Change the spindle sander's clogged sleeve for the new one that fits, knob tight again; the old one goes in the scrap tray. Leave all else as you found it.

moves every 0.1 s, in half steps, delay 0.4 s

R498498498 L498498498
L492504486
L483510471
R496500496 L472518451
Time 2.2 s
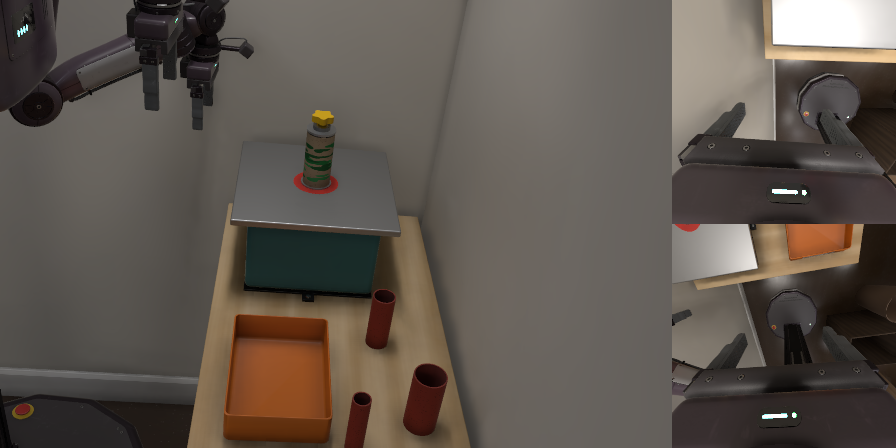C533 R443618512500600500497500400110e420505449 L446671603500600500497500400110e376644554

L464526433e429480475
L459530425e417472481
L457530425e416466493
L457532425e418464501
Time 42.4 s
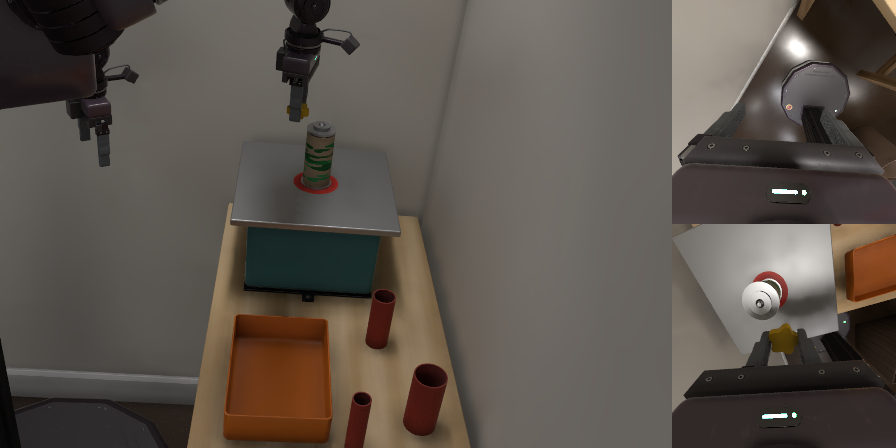C533 R494648563500600500482500402037e489541497 L393688584500600500555500417110e326625525

R478572487
R488560492
R494556494
R498554498
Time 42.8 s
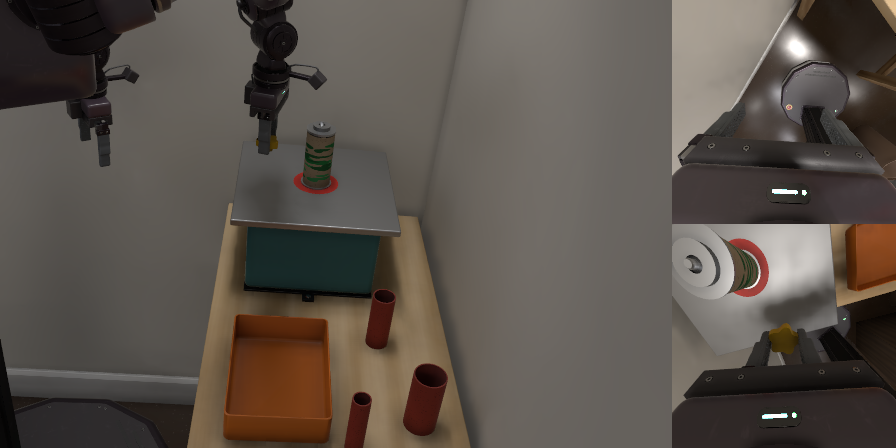C533 R482667557500600499482499402037e492551498 L394688584500600500555500417110e326625525

R500546498
R500536498502498500517
R498520498
R498504498500500500500
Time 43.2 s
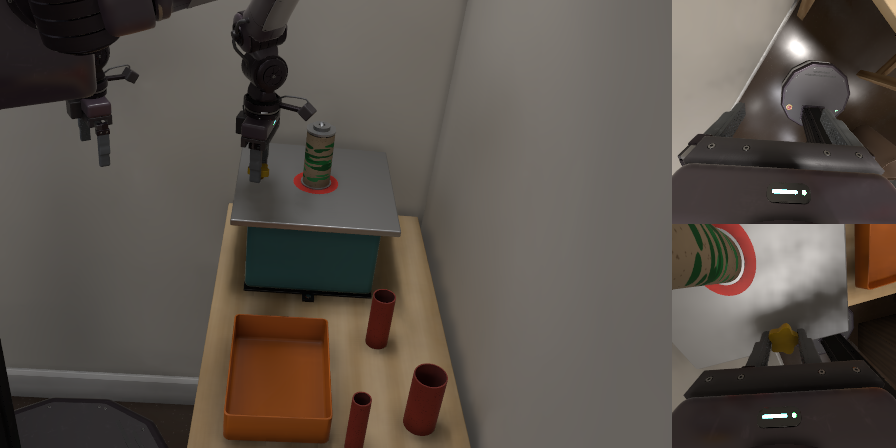C533 R480680556500600500482500402037e492560502 L393688584500600500555500416110e326625525

hold
hold
hold
hold
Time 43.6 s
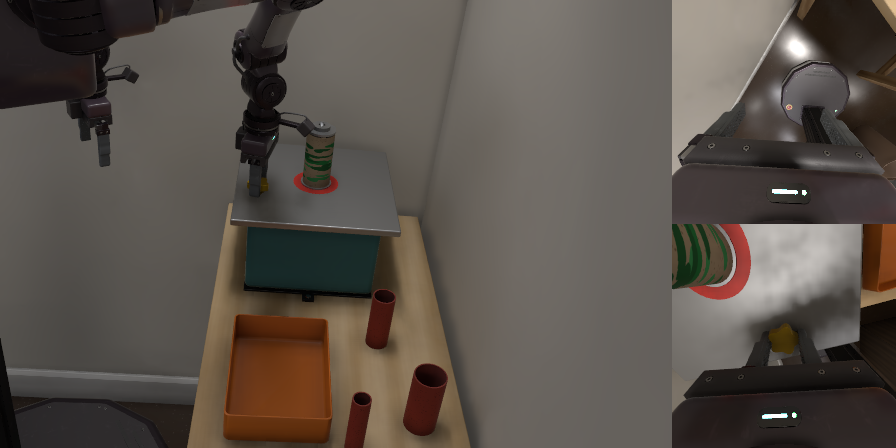C533 R480685556500600500483500401051e492564503 L393688584500600500555500416110e326625525

hold
R500478498
R500456498
R500440498
R500436498
R506432500500504500500
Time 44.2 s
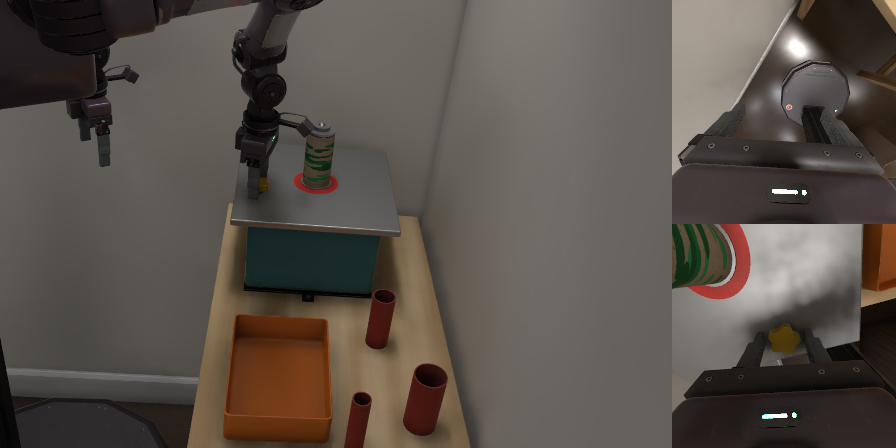C533 R480684556500600500483500401054e492562503 L393688584500600500555500417110e326625525

R512428504500508500497
R522420509500514500500
R533414515500520500500
R547422520500522500500
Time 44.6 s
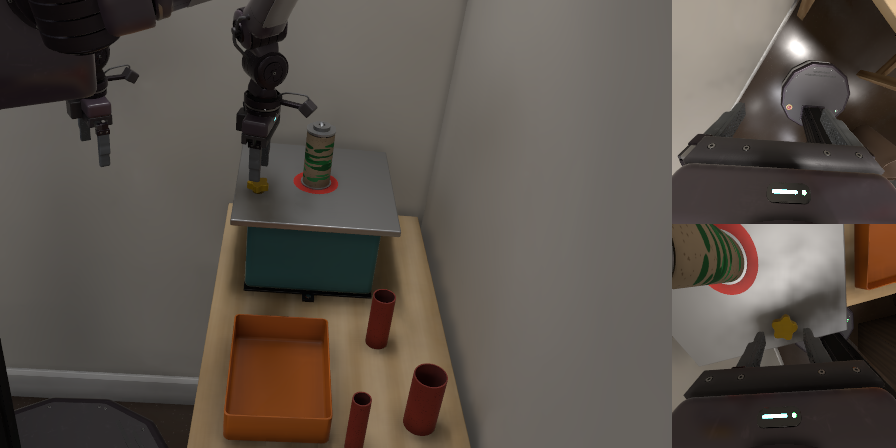C533 R480673556500600500483500401054e492556500 L393688584500600500555500416110e326625525

R559434526500522500500
R571458533500522500500
R577480539500520500500
R569498532500516500500
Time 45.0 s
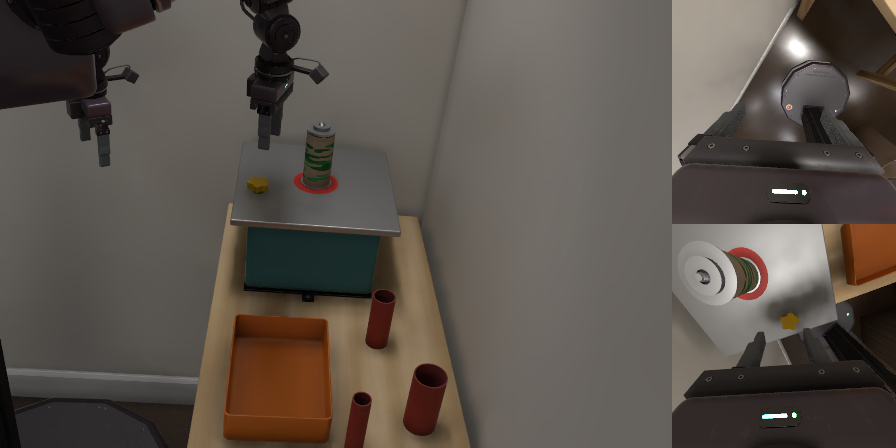C533 R485656559500600500473500404054e492546495 L393688584500600500555500417110e326625525

R553506524500514498500
R530518513
R512528504
R502532498
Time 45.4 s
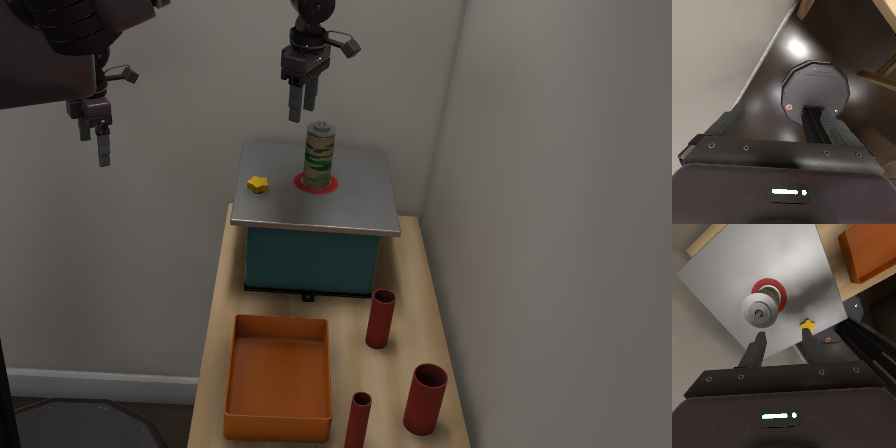C533 R501646566499600500457500410051e490545498 L393688584500600500555500417110e326625525

R500526498
R500516498
hold
hold
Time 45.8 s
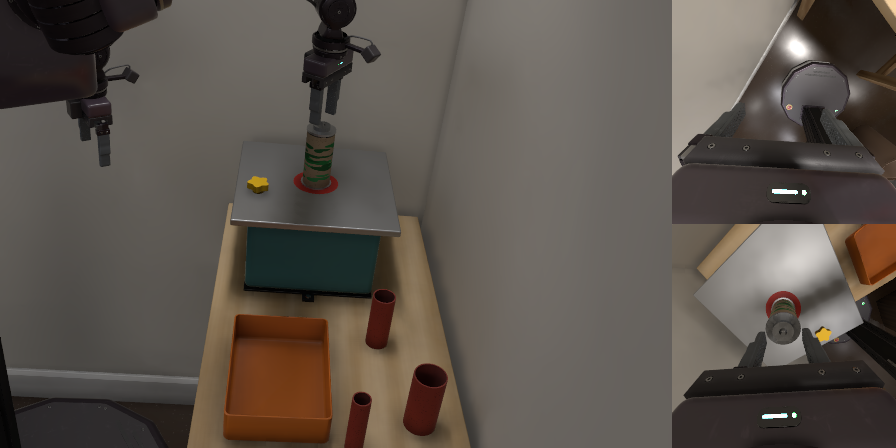C533 R509650570500600500452500412051e489550503 L393688584500600500555500416110e326625525

hold
R498498496500500500474
hold
hold
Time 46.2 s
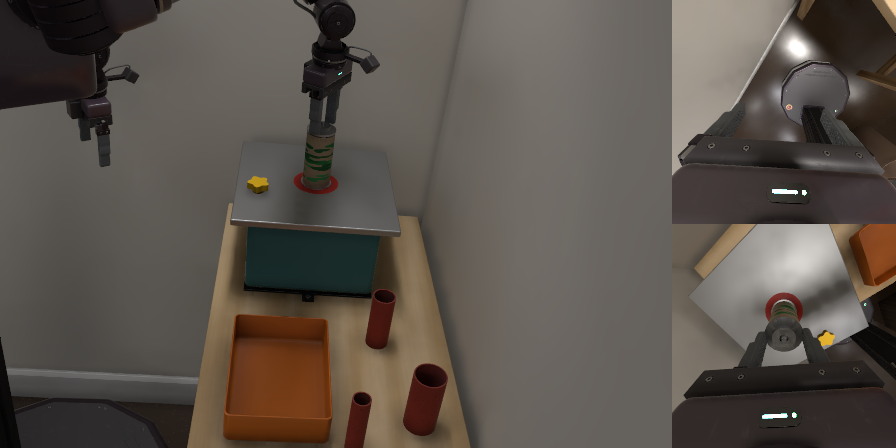C533 R509654570500600500452500412051e489552503 L394688584500600500555500417110e326625525

hold
R498498498
hold
hold
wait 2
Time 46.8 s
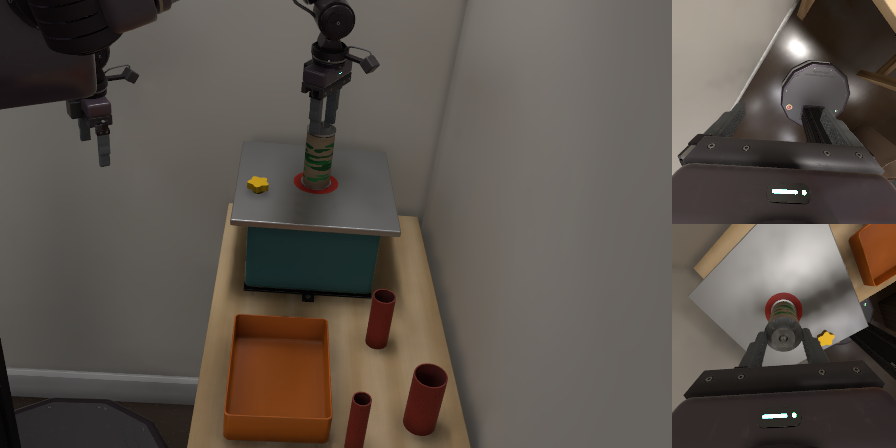C533 R509654570500600500452500412043e489552503 L393688584500600500555500417110e326625525

R498498498500500500490
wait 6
R498476496
R498454496
R496448488
R489456474
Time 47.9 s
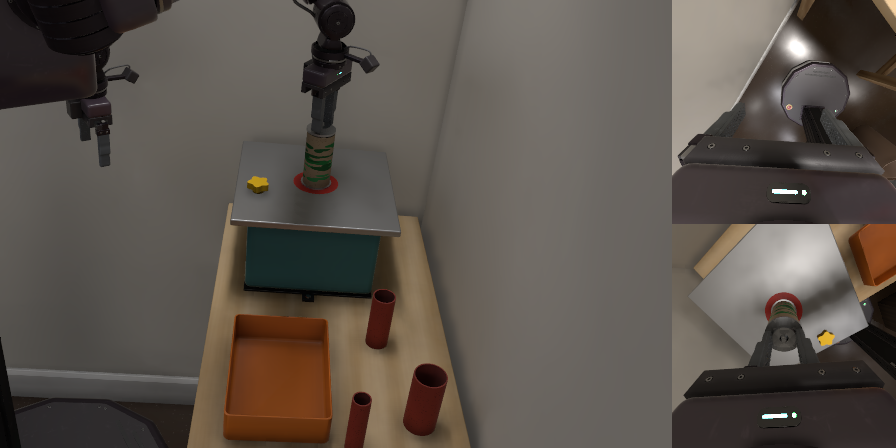C533 R509654570500600500452500412033e489552504 L393688584500600500555500417110e326625525

R480474453500498500500
R476494433500496500500
R471518419500494502500
R469538419500494502500
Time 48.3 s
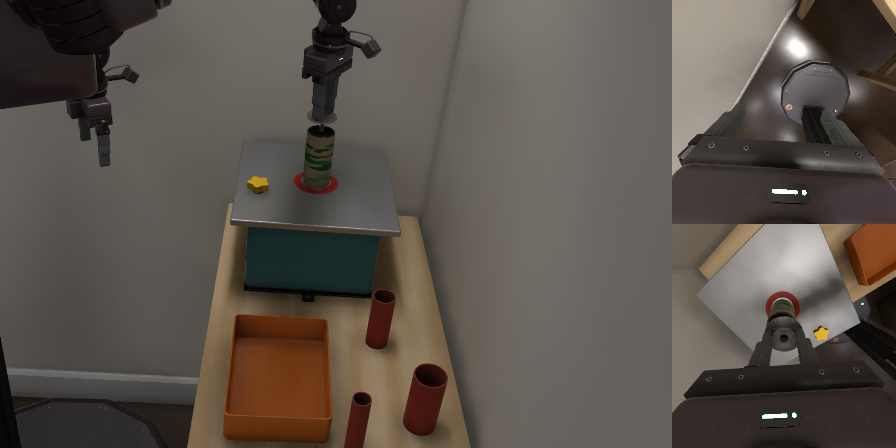C533 R508646568500600500452500412033e489547501 L393688584500600500555500417110e326625525

R472562431500494500500
R476578445500494500500e523542475
R481582459500494500500e523558483
R487578468500496500500
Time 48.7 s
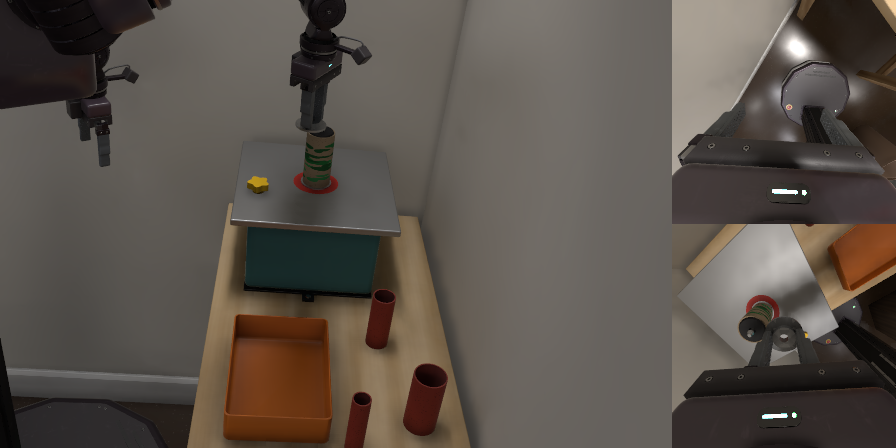C533 R502647554500600500455500411033e493543489 L393688584500600500555500417110e326625525

R491568478500498500500
R494558486
R496554492
R498550498
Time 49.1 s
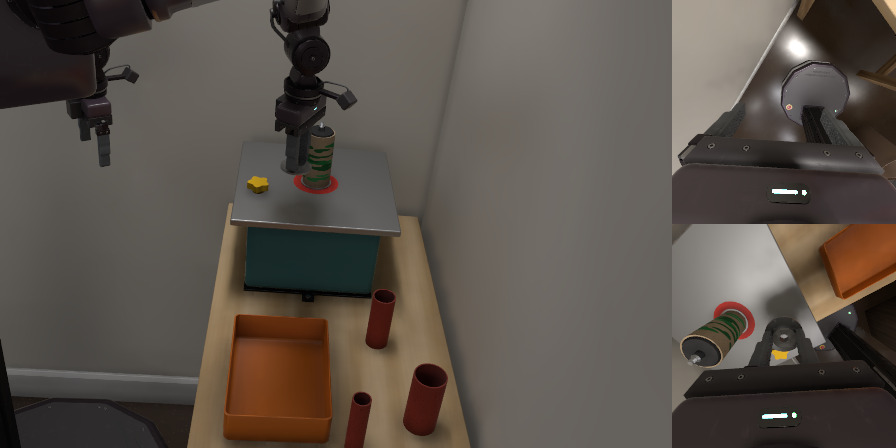C533 R498666542500600500459500409033e499554481 L394688584500600500555500416110e326625525

R498542500
R498534500500500500515
R498520498
hold
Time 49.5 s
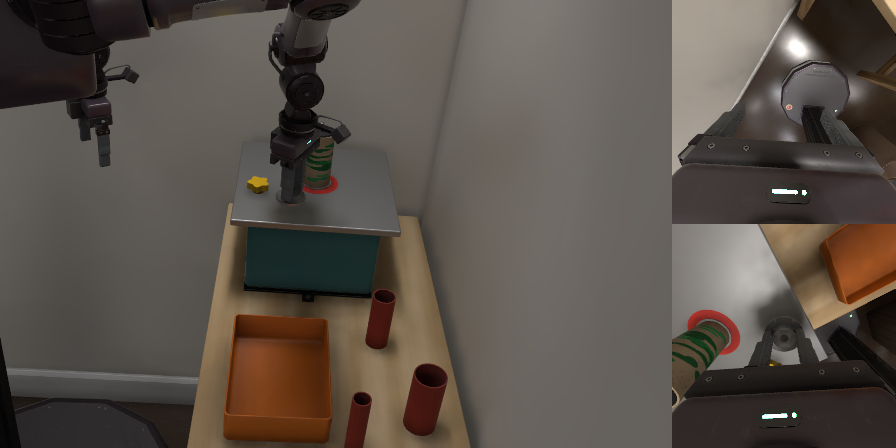C533 R497678540500600500459500409033e500560482 L394688584500600500555500416110e326625525

hold
hold
hold
hold
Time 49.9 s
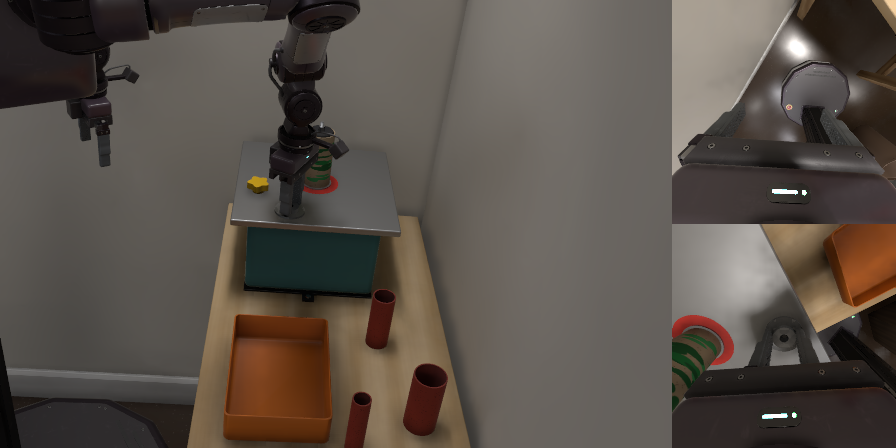C533 R497684540500600500459500409034e500565485 L394688584500600500555500416110e326625525

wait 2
R498476500
R498454500
R500442500
R500436498500500500506
R500430506500502500500
